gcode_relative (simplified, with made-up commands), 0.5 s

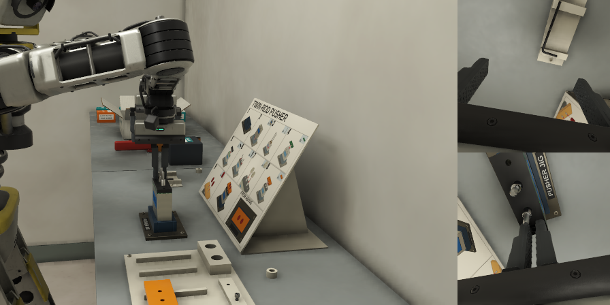R 355 -34 116, 0 0 -100, -99 12 0, 7. L 383 256 142, 0 0 -100, 100 0 0, 110. Base. Camera 193 -1206 436, 26 94 -22, 97 -26 3

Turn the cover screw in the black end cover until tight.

T1 G91 G1 X0.0 Y0.0 Z0.0 A0.0 B0.0 C26.9 S0.0
